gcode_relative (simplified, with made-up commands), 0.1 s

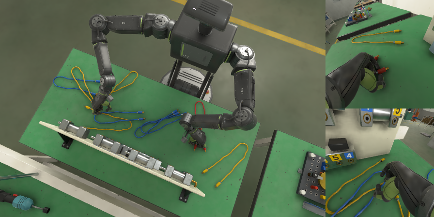R 540 -365 911, 29 33 -90, 74 -68 -1, 14, tips 17 27 106, 17 68 107, 6 43 74, -10 41 66, -21 39 59. L 497 200 847, 38 2 -92, 6 -100 0, 7, tips 17 -30 107, 18 -62 108, 6 -43 74, -10 -41 66, -21 -39 60. Base. Camera 649 54 2110, -22 -9 -97, -40 92 0

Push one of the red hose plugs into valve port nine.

T1 G91 G1 X0.0 Y0.0 Z0.0 A0.0 B0.0 C0.0 S13.8
T2 G91 G1 X0.0 Y0.0 Z0.0 A0.0 B0.0 C0.0 S3.9
T2 M100 (thumb) 0.2 -1.1 0.0
T2 M100 (index) 0.7 1.2 0.0
